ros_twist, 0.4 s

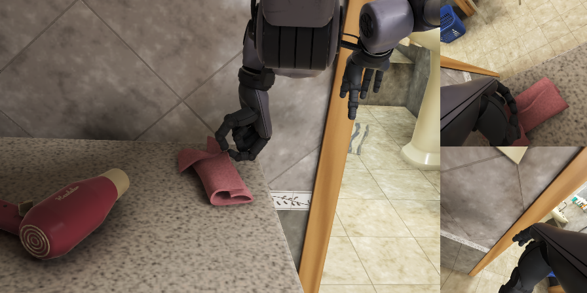R 620 57 106, 0 0 -100, 100 0 0, 96, tips 15 -12 123, 26 105 124, 5 106 125, -16 106 122, -40 102 103. L 436 287 46, -31 62 -72, -32 64 70, 0, tips 15 -35 109, 21 -50 109, 5 -45 63, -12 -43 56, -28 -40 51. Camera -462 206 506, 89 9 -44, 14 -99 8

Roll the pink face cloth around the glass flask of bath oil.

right_twist: {linear: {x: 0.000, y: 0.000, z: 0.000}, angular: {x: 0.00, y: 0.00, z: 0.00}}
right_gripper: {position: 0.096}
right_thumb: {thumb_x: 0.000, thumb_y: 0.000, thumb_z: 0.000}
right_index: {index_x: 0.000, index_y: 0.000, index_z: 0.000}
right_middle: {middle_x: 0.000, middle_y: 0.000, middle_z: 0.000}
right_ring: {ring_x: 0.000, ring_y: 0.000, ring_z: 0.000}
right_little: {little_x: 0.000, little_y: 0.000, little_z: 0.000}
left_twist: {linear: {x: 0.006, y: -0.010, z: -0.003}, angular: {x: 0.03, y: 0.02, z: 0.00}}
left_gripper: {position: 0.000}
left_thumb: {thumb_x: 0.000, thumb_y: 0.000, thumb_z: 0.000}
left_index: {index_x: 0.000, index_y: 0.000, index_z: 0.000}
left_middle: {middle_x: 0.000, middle_y: 0.000, middle_z: 0.000}
left_ring: {ring_x: 0.000, ring_y: 0.000, ring_z: 0.000}
left_little: {little_x: 0.000, little_y: 0.000, little_z: 0.000}
